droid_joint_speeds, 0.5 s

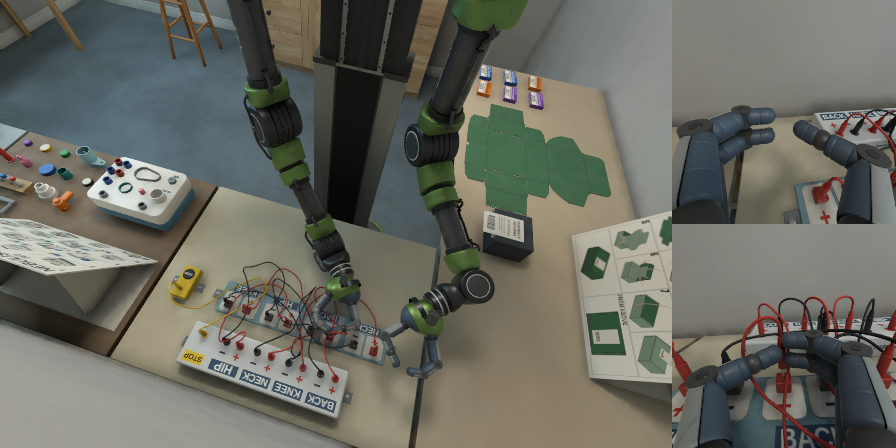R joints -51 8 43 19 40 73, 515 108 65, 100 -1 2, -1 -100 4, 0, tips 0 -10 127, 12 6 131, -12 7 131. L joints 30 -7 84 82 -79 -6, 554 272 129, 96 -17 -21, -18 -98 -4, 17, tips 0 18 129, 12 -17 131, -12 -16 130. Torso joints 730. Base. Camera 671 124 810, -52 -10 -85, -28 96 6

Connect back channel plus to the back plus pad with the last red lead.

[-0.01, 0.05, -0.14, -0.02, 0.08, 0.03, 1.00, 0.000, 0.000, 0.000, 0.000, 0.000, 0.000, 0.000, 0.000, 0.000, 0.00, 0.00, 0.00, 0.00, 0.00, 0.00, 0.86, 0.000, 0.000, 0.000, 0.000, 0.000, 0.000, 0.000, 0.000, 0.000, 0.000, 0.000, 0.000, 0.000]
